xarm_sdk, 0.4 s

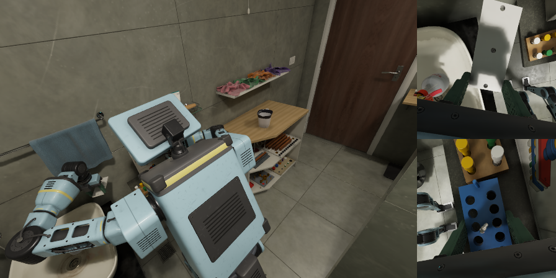R 523 -67 12, 0 41 -91, 100 0 0, 64. L 506 355 174, 15 -6 -99, -42 -91 0, 57. Base. Camera -403 232 864, 67 -49 -56, -65 -75 -12
right.set_servo_cartesian([523.3, -66.7, 12.5, 179.9, -24.3, 90.1])
right.set_gripper_position(492)
left.set_servo_cartesian([506.0, 355.1, 173.7, -179.8, -9.2, -25.1])
left.set_gripper_position(443)
base.move(0.0, 0.0, 0.0)

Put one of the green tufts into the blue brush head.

right.set_servo_cartesian([523.5, -66.7, 2.6, 179.9, -24.3, 90.1])
right.set_gripper_position(415)
left.set_servo_cartesian([505.9, 354.9, 173.9, -179.8, -9.2, -25.1])
left.set_gripper_position(366)
